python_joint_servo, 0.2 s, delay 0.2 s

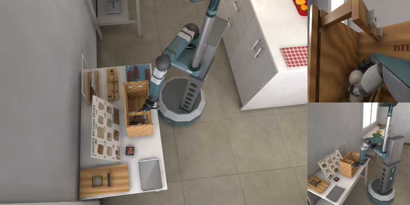R joints -82 78 92 -72 44, 115 664 862, -31 77 -55, 64 60 48, 44, tips 16 16 125, 22 74 126, 3 75 126. Torso joints 736. Base. Camera -190 1060 2426, 18 -36 -92, -89 -46 1
arm.servo_j([-1.437, 1.357, 1.613, -1.250, 0.760])
arm.gripper.move(0.044)
arm.move_thumb(0.016, 0.016, 0.125)
arm.move_index(0.022, 0.074, 0.126)
arm.move_middle(0.003, 0.075, 0.126)
torso.move(0.736)
base.move(0.000, 0.000, 0.000)

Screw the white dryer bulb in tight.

arm.servo_j([-1.472, 1.168, 1.676, -0.858, -0.021])
arm.gripper.move(0.045)
arm.move_thumb(0.016, 0.017, 0.125)
arm.move_index(0.022, 0.077, 0.125)
arm.move_middle(0.003, 0.077, 0.126)
